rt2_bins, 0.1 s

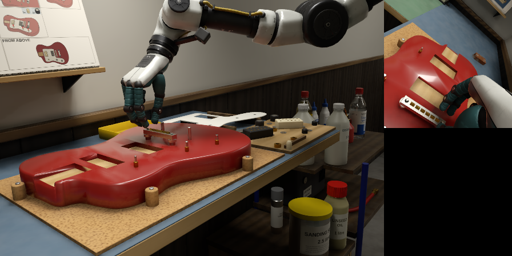R 665 -279 96, 0 0 -100, 82 57 0, 18, tips 15 30 125, 24 63 125, 7 63 125, -10 39 64, -21 39 59. Base. Camera 736 479 258, -21 -95 -24, -97 22 -4

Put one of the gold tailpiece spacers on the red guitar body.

0 128 128 129 128 128 128 207 128 128 128 128 128 128 128 128 128 128 128 128 128 128 128 128 128 128
